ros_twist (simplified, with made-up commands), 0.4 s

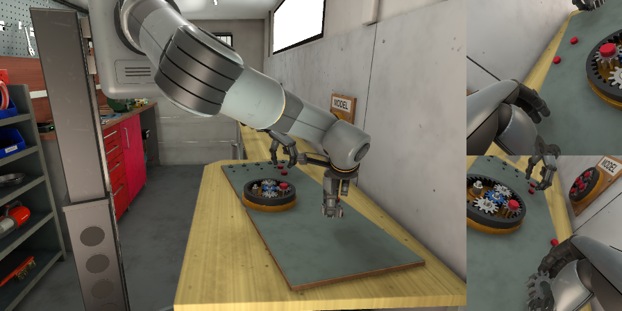R 464 -355 942, 0 0 -100, 67 74 0, 40, tips 17 17 123, 26 73 124, 6 75 125, -14 43 57. L 562 12 933, 0 0 -100, -57 82 0, 43, tips 17 -17 123, 26 -76 125, 6 -77 125, -13 -41 66. Base. Camera -20 -846 1278, 38 88 -29, 92 -40 -2

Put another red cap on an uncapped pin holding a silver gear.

right_twist: {linear: {x: -0.070, y: 0.215, z: 0.015}, angular: {x: 0.01, y: 0.01, z: 0.55}}
right_gripper: {position: 0.026}
right_thumb: {thumb_x: 0.000, thumb_y: 0.000, thumb_z: 0.000}
right_index: {index_x: 0.000, index_y: 0.000, index_z: 0.000}
right_middle: {middle_x: 0.000, middle_y: 0.000, middle_z: 0.000}
right_ring: {ring_x: 0.000, ring_y: 0.000, ring_z: 0.000}
left_twist: {linear: {x: 0.071, y: 0.091, z: -0.053}, angular: {x: 0.01, y: 0.01, z: 0.19}}
left_gripper: {position: 0.043}
left_thumb: {thumb_x: 0.000, thumb_y: 0.000, thumb_z: 0.000}
left_index: {index_x: 0.000, index_y: 0.000, index_z: 0.000}
left_middle: {middle_x: 0.000, middle_y: 0.000, middle_z: 0.000}
left_ring: {ring_x: 0.000, ring_y: 0.000, ring_z: 0.000}
cmd_vel: {linear: {x: 0.000, y: 0.000}, angular: {z: 0.000}}
